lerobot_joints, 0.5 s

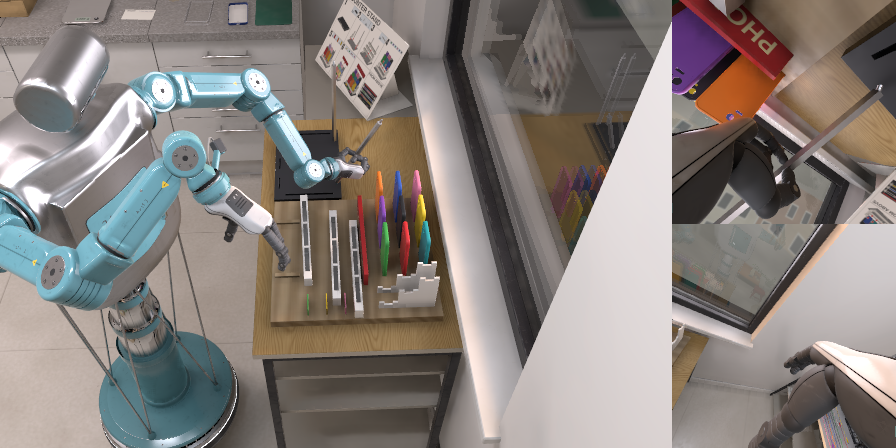R joints 105 14 -59 77 60 -106 53, 539 -73 580, 0 0 -100, 100 0 0, 96, tips 15 -12 123, 21 106 124, 4 106 125. L joints 36 64 -74 82 -10 -78 18, 390 657 165, -18 98 -3, -90 -15 41, 1, tips 18 -33 107, 19 -56 108, 6 -41 65. Torso joints 433. Base. Camera 1011 -653 1466, -31 59 -75, 88 47 0
{"right_j1.pos": 105.3, "right_j2.pos": 13.8, "right_j3.pos": -59.3, "right_j4.pos": 77.4, "right_j5.pos": 60.3, "right_j6.pos": -106.3, "right_j7.pos": 52.7, "right_grip.pos": 100, "right_thumb_x.pos": 15.0, "right_thumb_y.pos": -12.0, "right_thumb_z.pos": 123.1, "right_index_x.pos": 21.2, "right_index_y.pos": 105.6, "right_index_z.pos": 124.3, "right_middle_x.pos": 4.0, "right_middle_y.pos": 106.3, "right_middle_z.pos": 125.3, "left_j1.pos": 35.9, "left_j2.pos": 64.5, "left_j3.pos": -73.6, "left_j4.pos": 81.5, "left_j5.pos": -9.9, "left_j6.pos": -77.5, "left_j7.pos": 17.7, "left_grip.pos": 1, "left_thumb_x.pos": 18.0, "left_thumb_y.pos": -33.0, "left_thumb_z.pos": 107.2, "left_index_x.pos": 19.5, "left_index_y.pos": -56.1, "left_index_z.pos": 108.4, "left_middle_x.pos": 5.6, "left_middle_y.pos": -41.0, "left_middle_z.pos": 65.4, "t1.pos": 432.8, "forward.pos": 0.0, "left.pos": 0.0, "turn_left.pos": 0.0}

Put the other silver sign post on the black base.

{"right_j1.pos": 105.3, "right_j2.pos": 13.8, "right_j3.pos": -59.4, "right_j4.pos": 77.3, "right_j5.pos": 60.3, "right_j6.pos": -106.2, "right_j7.pos": 52.7, "right_grip.pos": 100, "right_thumb_x.pos": 15.0, "right_thumb_y.pos": -12.0, "right_thumb_z.pos": 123.1, "right_index_x.pos": 21.2, "right_index_y.pos": 105.6, "right_index_z.pos": 124.3, "right_middle_x.pos": 4.0, "right_middle_y.pos": 106.3, "right_middle_z.pos": 125.3, "left_j1.pos": 29.4, "left_j2.pos": 68.3, "left_j3.pos": -73.7, "left_j4.pos": 88.9, "left_j5.pos": -18.7, "left_j6.pos": -84.8, "left_j7.pos": 33.9, "left_grip.pos": 0, "left_thumb_x.pos": 18.7, "left_thumb_y.pos": -41.0, "left_thumb_z.pos": 103.0, "left_index_x.pos": 20.5, "left_index_y.pos": -47.5, "left_index_z.pos": 103.3, "left_middle_x.pos": 5.6, "left_middle_y.pos": -40.9, "left_middle_z.pos": 65.4, "t1.pos": 432.8, "forward.pos": 0.1, "left.pos": 0.0, "turn_left.pos": 0.0}
